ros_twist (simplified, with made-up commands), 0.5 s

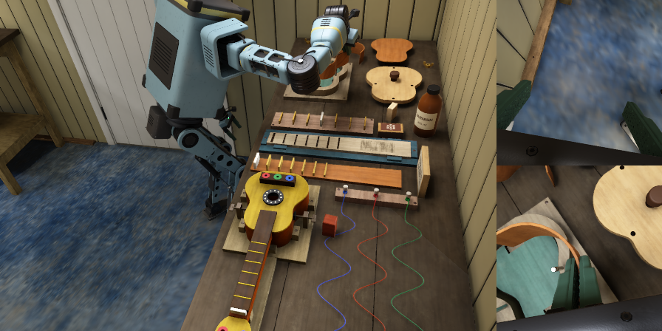R 490 -384 1049, 45 18 -87, 38 -93 1, 4. L 259 272 361, 38 -36 -85, -70 -72 -1, 110. Base. Camera -541 -1515 1825, 32 68 -66, 86 -51 -10

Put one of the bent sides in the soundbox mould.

right_twist: {linear: {x: 0.065, y: 0.126, z: -0.008}, angular: {x: 0.01, y: 0.00, z: 0.27}}
right_gripper: {position: 0.000}
left_twist: {linear: {x: 0.000, y: 0.000, z: 0.000}, angular: {x: 0.00, y: 0.00, z: 0.00}}
left_gripper: {position: 0.110}
cmd_vel: {linear: {x: 0.000, y: 0.000}, angular: {z: 0.000}}
